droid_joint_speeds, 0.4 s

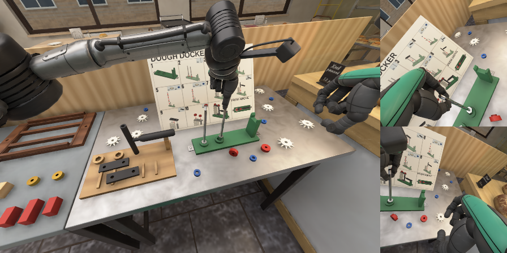R joints 94 77 -50 136 77 -89 69, 459 -217 214, 2 18 -98, 99 -17 -1, 15, tips 17 25 106, 17 68 108, 6 44 74, -10 40 66, -21 40 59. L joints 118 23 -88 98 68 -80 69, 570 -38 174, 0 -1 -100, -99 16 0, 0, tips 15 -36 124, 17 -54 126, 6 -45 62, -10 -42 56, -22 -41 51. Torso joints 134. Base. Head 8 28. Camera 211 13 411, 71 12 -69, 13 -99 -4

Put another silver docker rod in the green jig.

[0.00, 0.00, 0.00, 0.00, 0.00, 0.00, 0.00, 0.83, 0.000, 0.000, 0.000, 0.000, 0.000, 0.000, 0.000, 0.000, 0.000, 0.000, 0.000, 0.000, 0.000, 0.000, 0.000, 0.00, 0.01, 0.00, 0.01, 0.00, 0.00, -0.01, 1.00, 0.000, 0.000, 0.000, 0.000, 0.000, 0.000, 0.000, 0.000, 0.000, 0.000, 0.000, 0.000, 0.000, 0.000, 0.000, 0.000, 0.000, 0.000, 0.000, 0.00, 0.00]
